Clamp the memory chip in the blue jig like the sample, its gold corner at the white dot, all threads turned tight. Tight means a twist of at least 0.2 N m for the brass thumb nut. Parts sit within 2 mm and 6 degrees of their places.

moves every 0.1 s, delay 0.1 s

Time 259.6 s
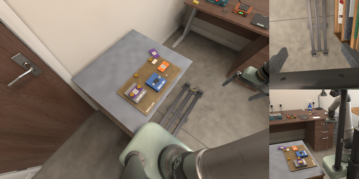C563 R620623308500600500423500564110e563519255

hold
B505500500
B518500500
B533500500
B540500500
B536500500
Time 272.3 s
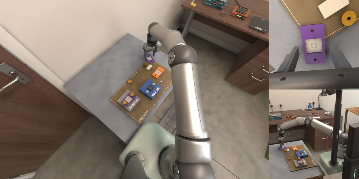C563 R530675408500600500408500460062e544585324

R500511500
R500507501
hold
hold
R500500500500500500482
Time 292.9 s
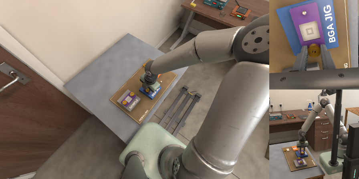C563 R521667332500600500550500413025e557536291

R499500500500555500500
R499501501500554500500
R499501501500554500500
R499501501500555500500
R499501501500555500500
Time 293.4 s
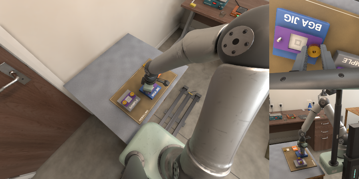C563 R521667332500600500450500413025e546533288

R499501501500555500500
R499501501500554500500
R500501501500554500500
R500501501500555500500
R500501501500555500500
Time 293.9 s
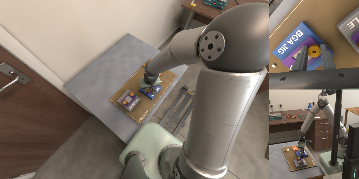C563 R521667332500600500400500499025e536532286

R500501501500554500500
R500501501500555500500
R500501501500555500500
R500501501500555500500
R500501501500555500500
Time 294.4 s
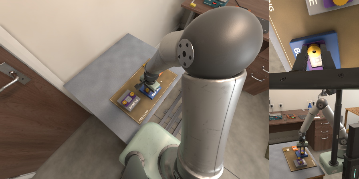C563 R521667332500600500449500586025e526532284

R500501501500554500500
R500501501500554500500
R500501501500555500500
R500501500500555500500
R500501500500554500500
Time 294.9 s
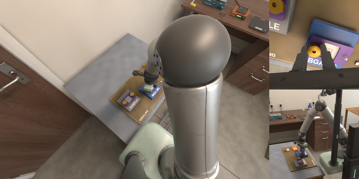C563 R521667332500600500539500592025e518533282

R500501500500552500500
R500501500500547500500
R500501500500536500500
R500501500500518500500
hold
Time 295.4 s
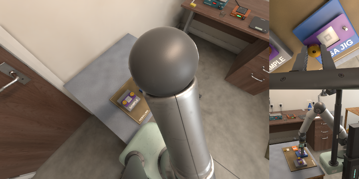C563 R521667332500600500596500527025e509536279

hold
R500501500500500500510
R500501500500500500509
hold
hold
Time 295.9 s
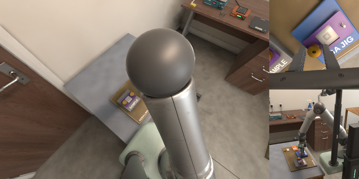C563 R521668332500600500597500522034e509536279

R500500500500493500500
R500500500500478500500
R500500500500463500500
R500500500500453500500
R500499500500447500500
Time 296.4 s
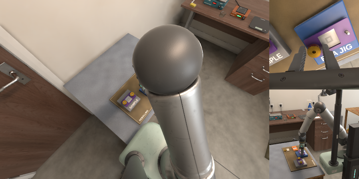C563 R521668331500600500581500559034e514534281

R500499500500445500500
R500500500500445500500
R500500501500446500500
R500500500500446500500
R500500500500445500500
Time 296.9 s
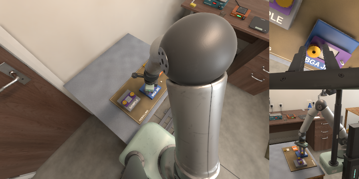C563 R521667332500600500501500600034e522533283

R500500500500445500500
R500500500500446500500
R500500500500446500500
R500500500500445500500
R500500500500445500500
